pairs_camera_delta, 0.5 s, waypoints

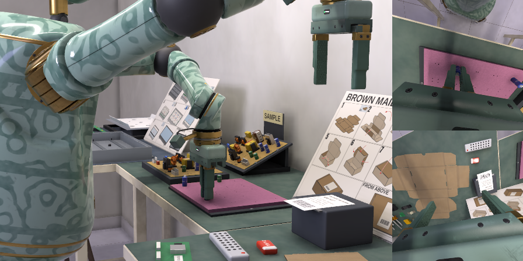R 228 -82 936, 0 99 14, -28 -14 95, 110. L 26 149 1382, 0 99 15, -37 -14 92, 11. Base. Camera 374, 0 -99 -14

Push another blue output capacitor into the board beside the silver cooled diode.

R: position x=+0 y=+0 z=+0 | L: position x=+0 y=-8 z=-1 rotation rx=+0.0 ry=+0.0 rz=-0.1 grip=-11 | base forward=+0 left=+0 turn_left=+0.0
